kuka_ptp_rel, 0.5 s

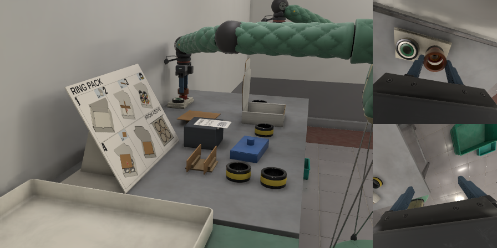R joints 46 75 -26 113 -92 113 -148, 626 -553 249, 0 0 -100, 0 -100 0, 110. L joints 91 5 -101 55 97 -81 58, 970 -107 69, 0 0 -100, 14 -99 0, 52. Torso joints 604. Base. Camera 200 1559 457, 39 -87 -29, -91 -41 1

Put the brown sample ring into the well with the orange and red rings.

R: PTP_REL {A1 0.34, A2 -0.13, A3 0.04, A4 -0.10, A5 0.10, A6 0.37, A7 0.03}
L: PTP_REL {A1 0.57, A2 -0.19, A3 -1.24, A4 -0.17, A5 1.20, A6 0.61, A7 -0.18}
L: GRIP(44.4)
SET_torso({t1 -3.2})
